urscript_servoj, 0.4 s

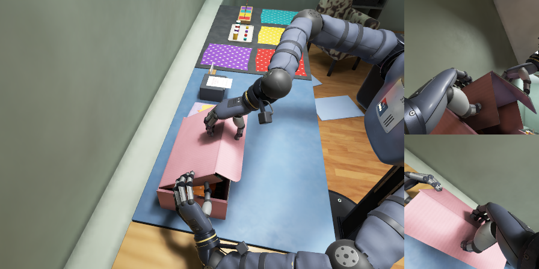R joints 105 -4 -98 75 67 -78 83, 589 130 1031, 6 0 -100, 100 0 6, 62, tips 15 8 124, 21 85 125, 4 85 125, -13 86 122, -28 88 109. L joints 61 44 -91 46 44 78 97, 639 272 975, 11 -99 6, -67 -12 -73, 50, tips 15 -15 124, 22 -79 125, 5 -80 126, -13 -84 122, -27 -82 109. Torso joints 653. Base. Camera 551 648 1588, 14 -66 -73, -98 -19 -1
servoj([1.8393, -0.0669, -1.7102, 1.3134, 1.1709, -1.3642, 1.4489]) # right
rq_move(89) # right
set_thumb([0.015, 0.008, 0.124]) # right
set_index([0.021, 0.085, 0.125]) # right
set_middle([0.004, 0.085, 0.125]) # right
set_ring([-0.013, 0.086, 0.122]) # right
set_little([-0.028, 0.088, 0.109]) # right
servoj([1.0602, 0.7705, -1.5847, 0.7962, 0.7619, 1.3665, 1.6923]) # left
rq_move(122) # left
set_thumb([0.015, -0.015, 0.124]) # left
set_index([0.022, -0.079, 0.125]) # left
set_middle([0.005, -0.080, 0.126]) # left
set_ring([-0.013, -0.084, 0.122]) # left
set_little([-0.027, -0.082, 0.109]) # left
set_torso([0.653])
set_base([0.000, 0.000, 0.0000])

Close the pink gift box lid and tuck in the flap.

servoj([1.7607, -0.0437, -1.6732, 1.4298, 0.9225, -1.4249, 1.5544]) # right
rq_move(90) # right
set_thumb([0.015, 0.009, 0.124]) # right
set_index([0.021, 0.084, 0.125]) # right
set_middle([0.004, 0.086, 0.125]) # right
set_little([-0.027, 0.088, 0.110]) # right
servoj([1.0603, 0.7717, -1.5836, 0.7996, 0.7640, 1.3631, 1.6914]) # left
rq_move(131) # left
set_thumb([0.015, -0.016, 0.124]) # left
set_index([0.021, -0.078, 0.125]) # left
set_middle([0.004, -0.077, 0.125]) # left
set_little([-0.027, -0.083, 0.109]) # left
set_base([0.000, 0.000, -0.0002])
